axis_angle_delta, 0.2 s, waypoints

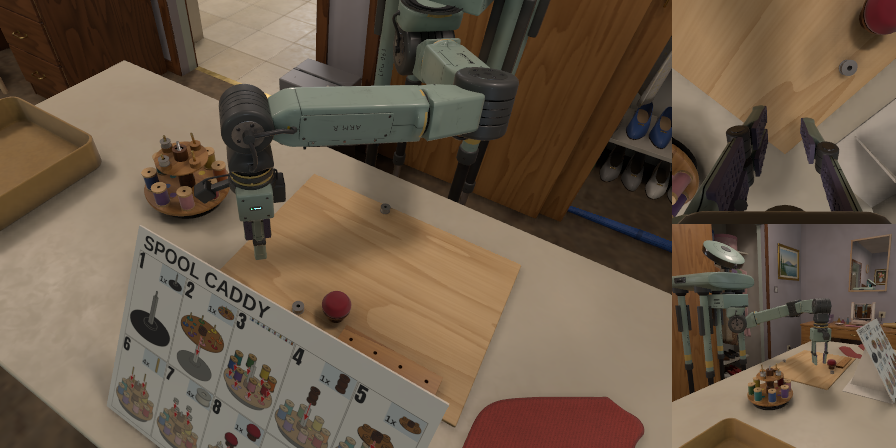R 782 -30 103, 0 -1 -100, 73 69 -1, 34. Base. Camera 1168 325 709, -60 -32 -73, -52 85 5

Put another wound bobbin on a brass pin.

position: 1.4 4.8 -1.9; rotation: 0.90 -0.33 0.30 0.3
